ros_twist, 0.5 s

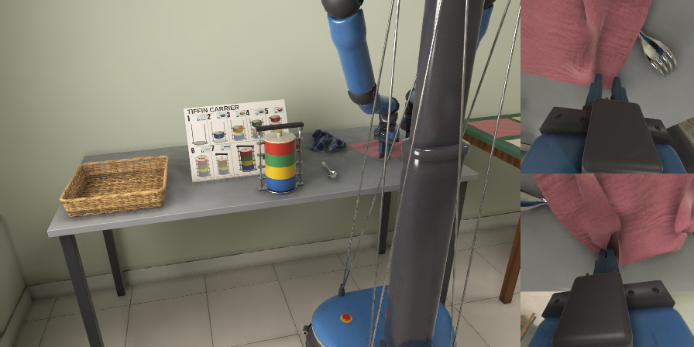R 500 -309 15, 0 1 -100, 98 19 0, 2. L 413 -142 13, 0 0 -100, -90 -43 0, 21. Base. Camera -1108 702 715, 89 -17 -42, -21 -98 -4

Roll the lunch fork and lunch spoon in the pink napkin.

right_twist: {linear: {x: 0.000, y: 0.000, z: 0.000}, angular: {x: 0.00, y: 0.00, z: 0.00}}
right_gripper: {position: 0.003}
left_twist: {linear: {x: 0.015, y: 0.006, z: 0.000}, angular: {x: 0.01, y: -0.01, z: 0.00}}
left_gripper: {position: 0.005}
cmd_vel: {linear: {x: 0.000, y: 0.000}, angular: {z: 0.000}}
